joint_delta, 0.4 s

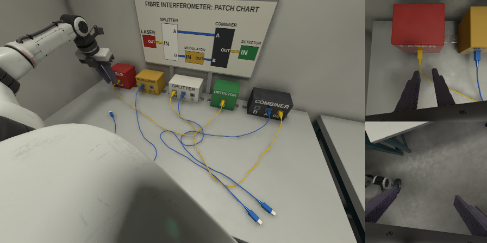R joints 30 122 -23 100 119 -96 -3, 283 -542 233, 0 0 -100, 0 -100 0, 128. L joints 112 99 -102 70 81 -80 7, 341 760 85, 25 18 -95, 59 -81 0, 27. Torso joints 361. Base. Head 45 45. Camera 127 58 453, 50 50 -71, 71 -71 0

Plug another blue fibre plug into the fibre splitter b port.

R501499498501499501500500 L509646507846379390969500 T501 B500500500
